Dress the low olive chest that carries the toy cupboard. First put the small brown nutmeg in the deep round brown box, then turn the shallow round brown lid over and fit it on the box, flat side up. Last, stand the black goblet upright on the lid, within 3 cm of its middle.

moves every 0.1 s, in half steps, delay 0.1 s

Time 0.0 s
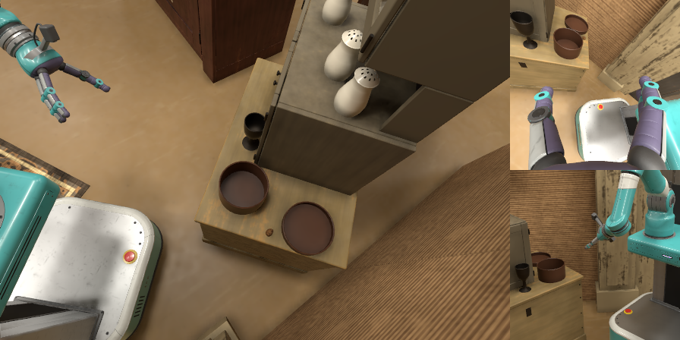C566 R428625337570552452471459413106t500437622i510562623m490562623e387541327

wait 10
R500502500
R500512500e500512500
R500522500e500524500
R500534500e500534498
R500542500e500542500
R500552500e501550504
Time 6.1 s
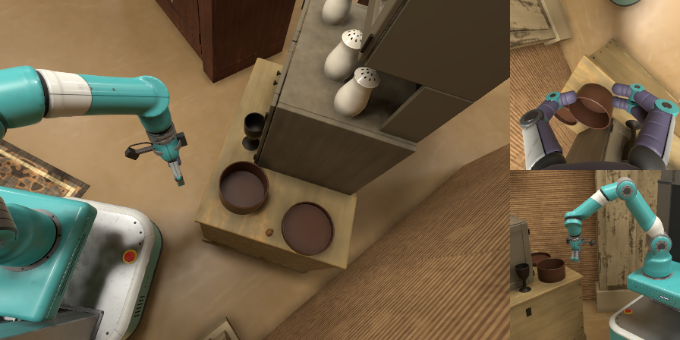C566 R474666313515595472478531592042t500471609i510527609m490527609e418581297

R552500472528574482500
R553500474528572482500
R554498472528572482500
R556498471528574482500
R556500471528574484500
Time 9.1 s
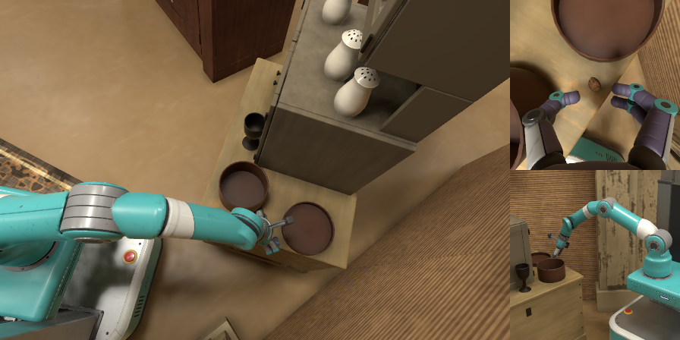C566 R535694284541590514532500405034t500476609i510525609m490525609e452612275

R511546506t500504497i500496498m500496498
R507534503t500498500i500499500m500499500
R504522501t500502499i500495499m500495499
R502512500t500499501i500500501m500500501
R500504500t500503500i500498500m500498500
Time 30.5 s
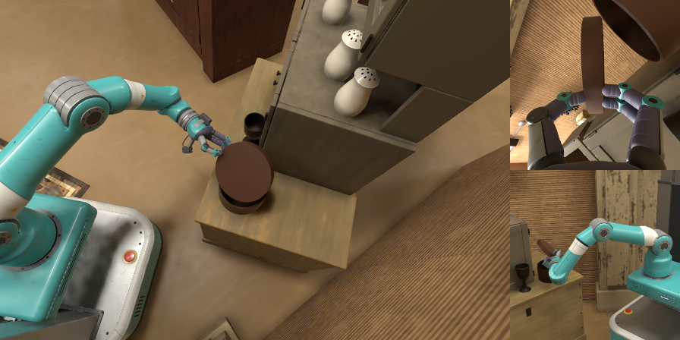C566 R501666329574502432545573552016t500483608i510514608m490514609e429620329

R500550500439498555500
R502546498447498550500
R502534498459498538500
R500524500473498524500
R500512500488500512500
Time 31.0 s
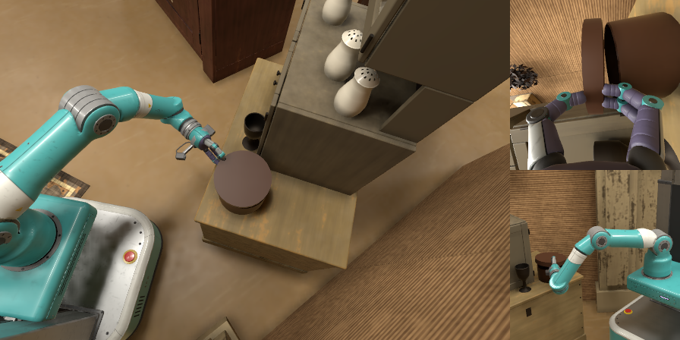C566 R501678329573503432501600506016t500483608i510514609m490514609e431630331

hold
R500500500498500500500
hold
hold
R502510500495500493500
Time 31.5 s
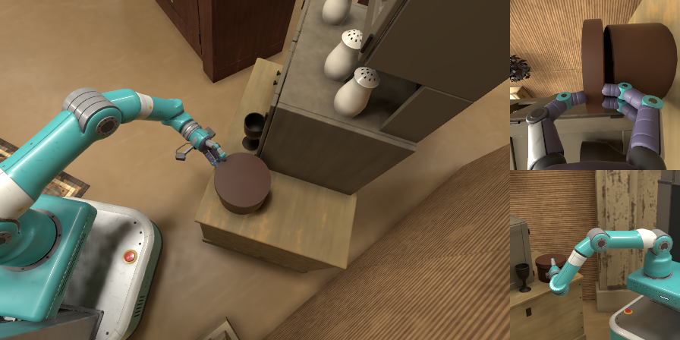C566 R501679329573503432497600502016t500483608i510514609m490514609e431630332

R502522500488500488500
R504524497488500490500
R504516497
R505508495
R507504493
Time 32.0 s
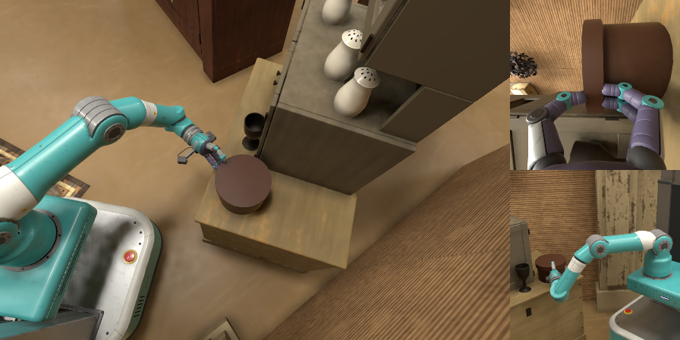C566 R502683329573494432503600496016t500483608i510514609m490514609e432638332

R507500493505500503500
R505502495507500507500
R502502498507500507500
R502502498
R502500498502500502500m500486491
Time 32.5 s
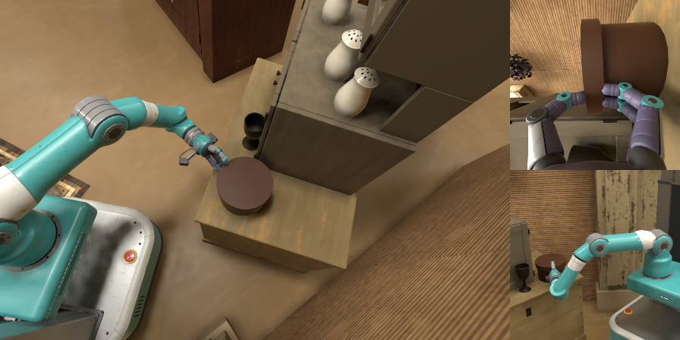C566 R503684327573499432500600499016t500484608i510514609m490514609e433636331

hold
hold
R496496501500498498500
R492492501497494496500
R491494497497486496500
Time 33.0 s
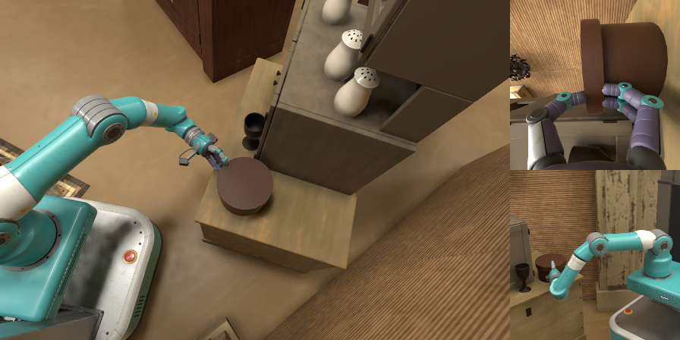C566 R503684327574499432500600499016t500484608i510514609m490514609e433635331

R491496491500480498500
R488498486502474498500
R487498484500472500500
R489500483500474500500
R491502483500478500500
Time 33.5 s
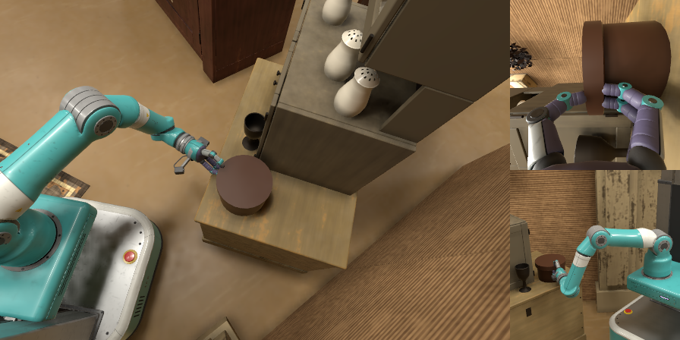C566 R501683325585498447502600499016t500484608i510514609m490514609e432627330

R496506488500484500500
R501508494500492500500
R505506495
R509502495500500502500
R508502497503500506500
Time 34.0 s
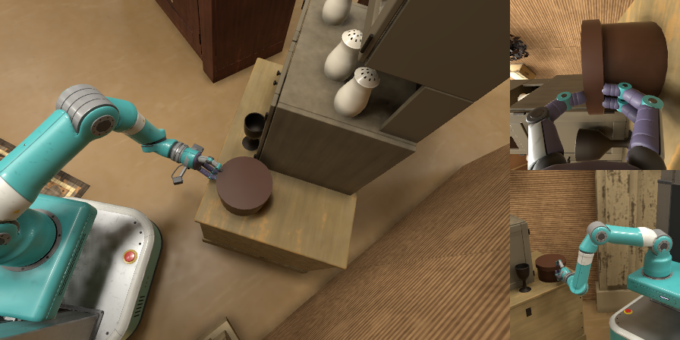C566 R500684323591498458502600499016t500484608i510514609m490514609e432624328

R506500497505500507500
R502500500503500508500
R502500500503500506500
hold
hold
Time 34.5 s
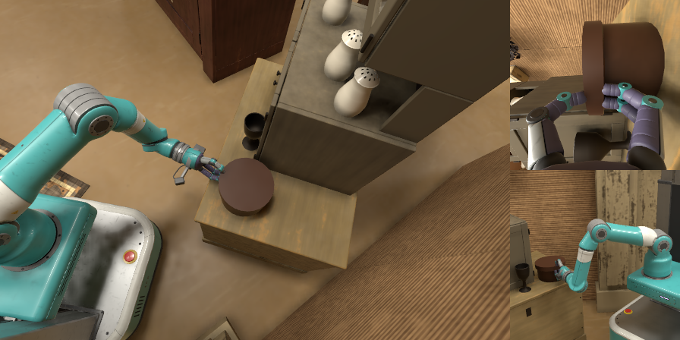C566 R501684322591504458497600502016t500484608i510514609m490514608e433621327

hold
Rm500487493
hold
R500502500t500511493i500492496m500491496
R500506500t500503498i500498499m500497499
R500510500t500499500i500501500m500501500
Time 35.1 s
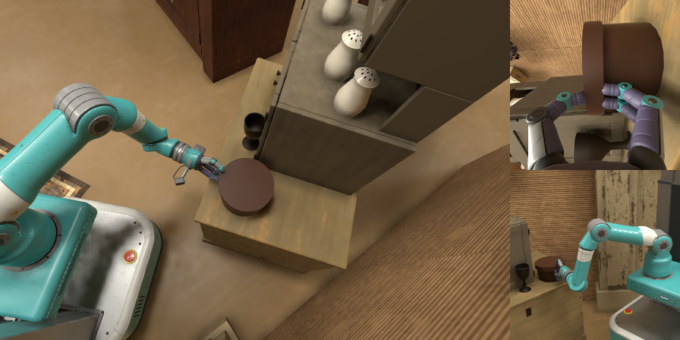C566 R501685322591504458496600502016t500484608i510514609m490514608e433621327

R500514500t500497500i500502500m500502500
R496512501t500497500i500503500m500503500
R490506503t500495500i500506500m500505500
R483496509t500488500i500514500m500514500
R477478511t500485505i500521508m500524508
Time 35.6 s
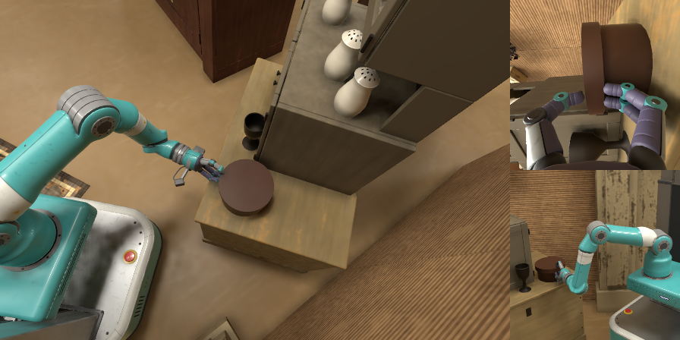C566 R500687322591504458496600502024t500480608i510517609m490518609e433624328

R474458514t500481512i500522513m500523513
R476438514505500503500t500477513i500525512m500525512
R484428515513504504500t500484509
R497432519526508508500t500489503
R508442525536512513500t500496501
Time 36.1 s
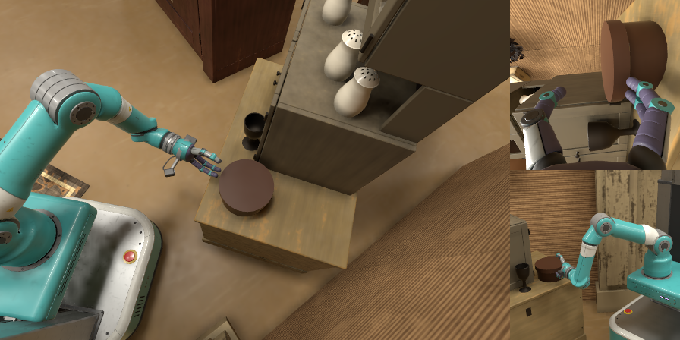C566 R495674326590509457494600508086t500451622i510551623m490551623e425609326

R516448528545514518500t500497500
R519456530552516521500
R523464529554516520500
R525472533554516520500
R528482536554516520500
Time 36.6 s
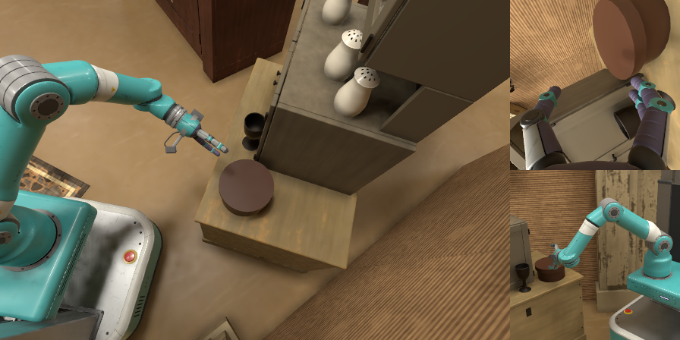C566 R498664333581538456484588545091t500447622i510552623m490553623e422598320

R528488540556516520500
R529494542556516520500
R530496540554516522500
R530498540554514522500
R530498540556514520500
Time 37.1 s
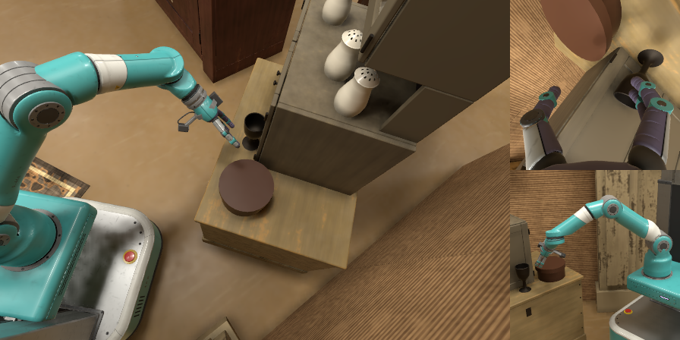C566 R505661343566569471481553583091t500447622i510552623m490553623e425597316

R530498540556516520500
R530500538554516520500
R528500538552514521500
R525500533547512517500
R518500524534510513500
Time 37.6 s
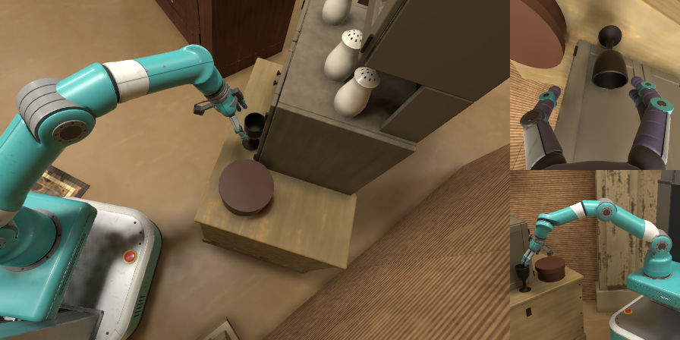C566 R513661354550586500489506599091t500447622i510552623m490553623e433603313

R512500514522506509500
R505502507
hold
hold
hold
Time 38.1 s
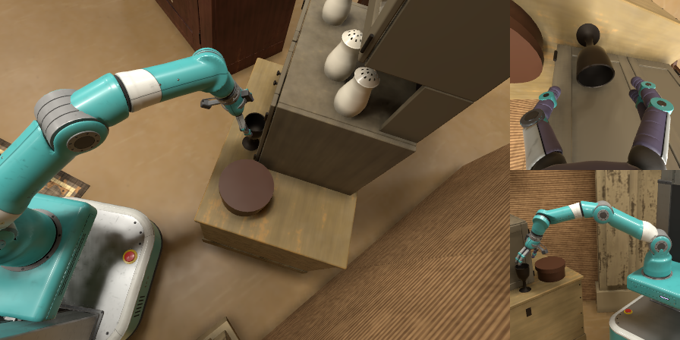C566 R516661357545588513494488599091t500447622i510552623m490553623e437606312

R507520503t500505500i500495500m500495500
R515540506
R521558507500502500500m500495500
R521558507t500506501i500496501m500496501
R519552505t500501500i500499500m500498500
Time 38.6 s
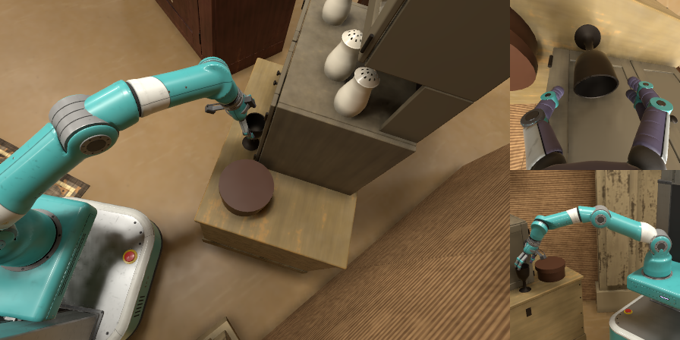C566 R519671359545589513495488599081t500452622i510547623m490547623e440613314

R515542504t500503501i500495501m500495501
R510528502t500509500i500490500m500490500
R507514503t500499500i500501500m500501500
R502504502
hold
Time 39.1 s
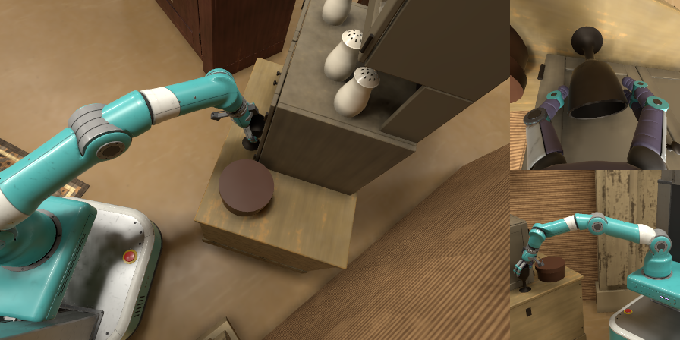C566 R522678359545588513495488599071t500457623i510542624m490542624e443619315

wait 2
Rt500504499i500497500m500497500
Rt500505498i500496499m500496499
Rm500496499
Rt500503498i500496497m500495497
Rt500502498i500495494m500495494
Rt500502497i500495494m500495494
Rt500505493i500496494m500496494
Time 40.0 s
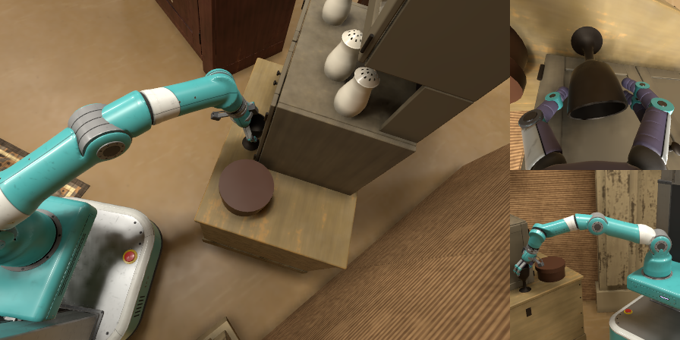C566 R522678359545588513495488599064t500459619i510538618m490538618e443619315

Ri500496494m500500499
Rt500503496i500496494m500502501
Rt500498503i500495494m500501502
Rt500503504i500497501m500494499
Rt500511502i500494502m500489497
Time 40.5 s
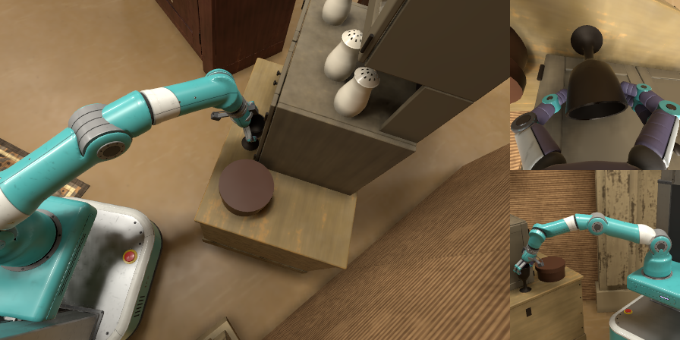C566 R522678359545588513495488599061t500460616i510534611m490539618e443619315

Rt500518499i500492503m500486497
Rm500489498
Rt500515495i500490497m500488496
Ri500489497
hold
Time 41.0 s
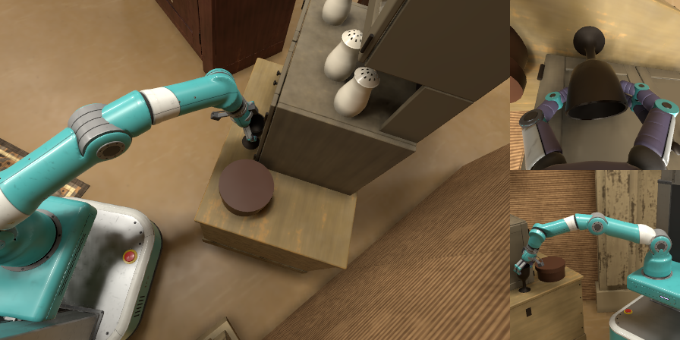C566 R522678359545588513495488599056t500464618i510533614m490535616e443619315

R500498500i500491498m500489497
R496480499
R493458497
R489442494
R484438488
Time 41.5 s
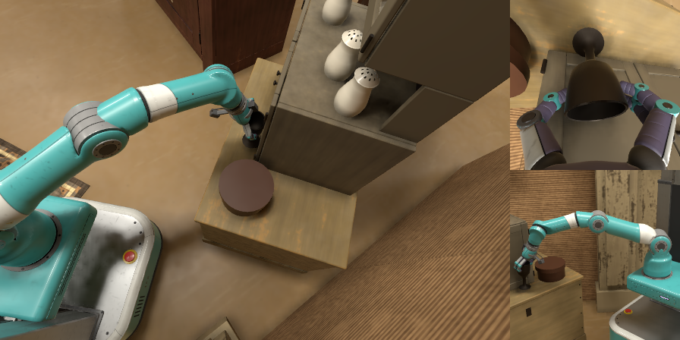C566 R521673359545588513495488599056t500463616i510533613m490534615e442617314

R478442477
R473450466
R467456454
R462456445498500500500
R461458431
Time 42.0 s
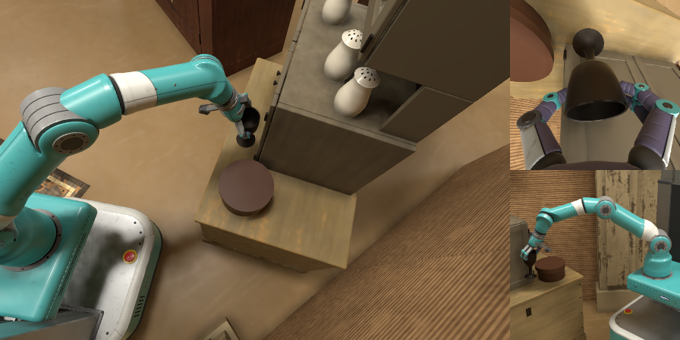C566 R514659351545588513495488599056t500463616i510533613m490534615e435601308

R466464418496500503500m500490498
R476476405
R489486399496500503500
R509496400
R527504411496500501500
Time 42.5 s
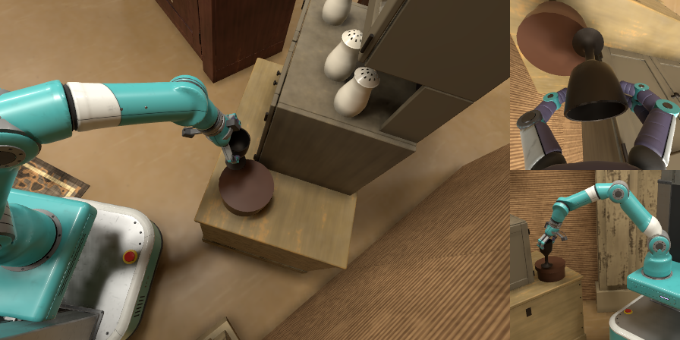C566 R508653328544589512494490599056t500463616i510533613m490534615e426586295

R542512431
R544516453
R535518475
R519516489498500500500
R508514497
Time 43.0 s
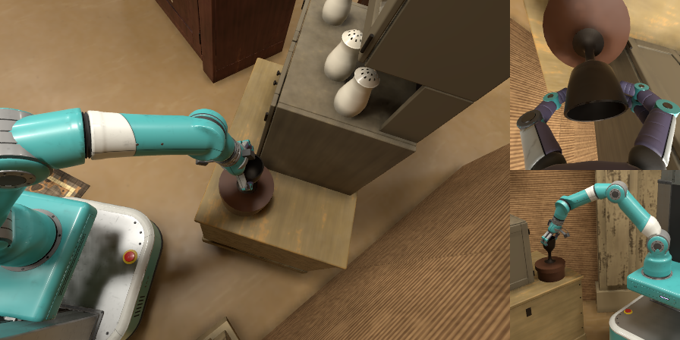C566 R517657315544589510494491599056t500463616i510533613m490534615e431588289

R502508500t500516496i500491499m500490499
hold
hold
hold
R500502500t500508498i500495499m500495499
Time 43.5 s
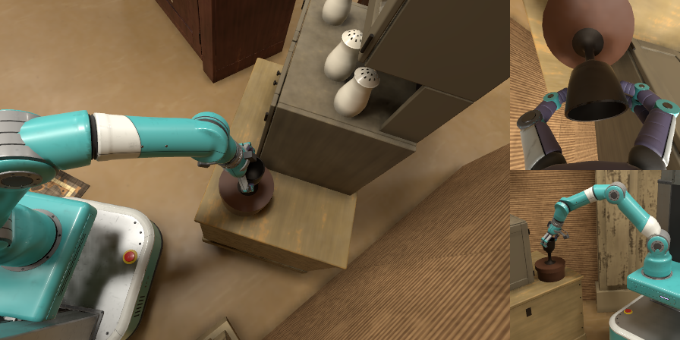C566 R517658315544589510494492600056t500464616i510533614m490535615e432589290

Rt500499500i500499500m500499500
R500502500t500499502i500501502m500501502
R498502500t500498503i500503504m500503504
R496498499t500498505i500504506m500504506
R496488499t500495506i500508508m500505506
